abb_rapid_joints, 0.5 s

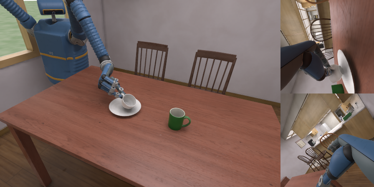R joints 150 4 4 122 -57 61 97, 654 -1 1014, 3 97 -24, 99 -1 11, 154, tips 26 -17 196, 37 167 199, 7 168 200, -22 168 194. L joints 145 27 -55 117 -20 61 -46, 466 955 849, 15 91 -39, -98 10 -14, 0, tips 27 -59 197, 33 -81 199, 11 -72 101, -18 -69 90. Torso joints 24. Camera 1147 1369 1360, -78 -33 -54, -41 91 3
T_ROB_R: MoveAbsJ [150.3,4.2,4.3,121.8,-57.3,60.8,96.9], vmax, fine, tool0;
T_ROB_R: g_MoveTo 153.6;
T_ROB_R: Set_thumb [26.3,-17.3,196.4];
T_ROB_R: Set_index [37.1,167.0,198.5];
T_ROB_R: Set_middle [7.0,167.8,199.6];
T_ROB_R: Set_ring [-22.1,168.4,193.7];
T_ROB_L: MoveAbsJ [144.7,26.5,-55.0,117.2,-19.8,60.8,-46.4], vmax, fine, tool0;
T_ROB_L: g_MoveTo 0.0;
T_ROB_L: Set_thumb [27.1,-58.7,197.0];
T_ROB_L: Set_index [32.6,-80.8,198.7];
T_ROB_L: Set_middle [10.9,-72.3,101.4];
T_ROB_L: Set_ring [-18.5,-68.8,90.1];
Set_torso [23.9];

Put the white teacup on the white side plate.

T_ROB_L: MoveAbsJ [142.0,27.7,-52.9,119.4,-17.8,65.4,-48.4], vmax, fine, tool0;
T_ROB_L: Set_thumb [33.5,-88.7,186.0];
T_ROB_L: Set_index [36.1,-54.1,185.8];
T_ROB_L: Set_middle [10.9,-72.3,101.3];
T_ROB_L: Set_ring [-18.5,-68.9,90.9];
